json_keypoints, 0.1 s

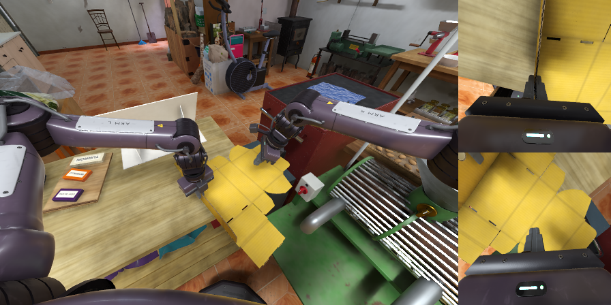R 564 -33 120, 5 35 -94, 100 3 7, 0. L 428 167 57, 0 0 -100, 76 -65 0, 3. Base. Head 9 46. Camera 136 13 605, 69 10 -72, 15 -99 0
{"right": {"points": [557.9, -74.3, 232.3, 554.3, -32.9, 119.3, 574.2, -32.3, 120.7]}, "left": {"points": [427.4, 167.1, 176.7, 436.5, 159.4, 56.8, 419.3, 174.1, 56.7]}, "base": [0.0, 0.0, 0.000], "head": [0.150, 0.800]}

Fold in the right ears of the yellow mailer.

{"right": {"points": [557.9, -74.8, 231.9, 554.2, -33.3, 118.9, 574.4, -32.7, 120.3]}, "left": {"points": [415.6, 146.2, 177.0, 424.5, 140.6, 57.1, 407.5, 151.1, 57.0]}, "base": [0.1, 0.0, 0.000]}
